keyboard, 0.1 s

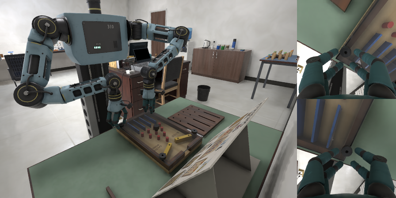R -161 413 625, 0 100 -1, -41 -1 -91, 36, tips 18 -25 131, 19 27 131, -19 18 129, -19 -16 129. L -4 413 767, 0 100 0, -23 0 -97, 35, tips 18 25 131, 19 -27 131, -19 -15 128, -19 16 129. Base. Camera 1256, -1 41 91, 100 2 0

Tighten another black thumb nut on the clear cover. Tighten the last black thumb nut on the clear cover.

R> s4 q12 z3 L> d1 s4 q13 z3
